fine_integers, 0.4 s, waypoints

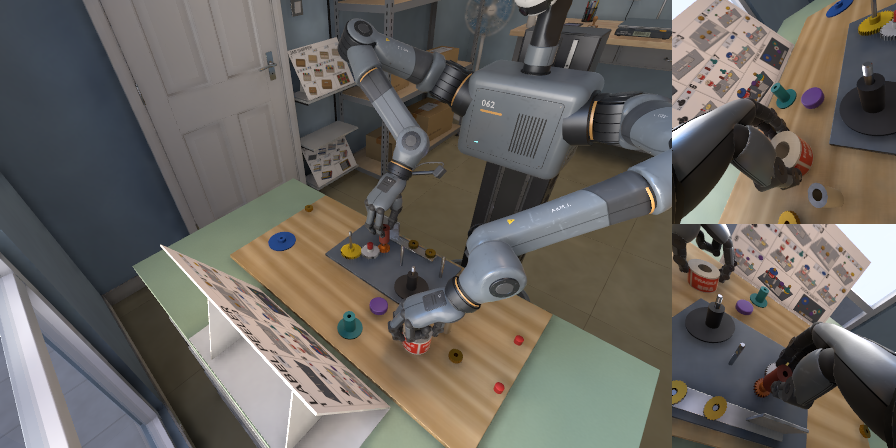R 503 -111 97, 2 2 -100, 99 -12 1, 19, tips 17 30 123, 25 65 124, 6 65 124, -14 43 56. L 668 107 51, 0 0 -100, -69 73 0, 49, tips 17 -15 124, 27 -80 125, 6 -81 124, -13 -40 65. Base. Camera 1032 287 662, -52 -57 -64, -70 71 -6
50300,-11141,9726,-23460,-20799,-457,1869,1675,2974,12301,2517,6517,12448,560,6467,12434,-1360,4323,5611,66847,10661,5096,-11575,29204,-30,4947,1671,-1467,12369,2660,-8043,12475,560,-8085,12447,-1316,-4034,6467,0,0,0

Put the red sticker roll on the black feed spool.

50328,-11155,8174,-23386,-20830,-408,282,1899,4956,11619,2418,5422,12135,560,5552,12102,-1341,4332,5612,66827,10660,5164,-11583,29172,-32,3447,1740,-2878,12176,2557,-7213,12381,560,-7173,12336,-1321,-4053,6015,4,0,0
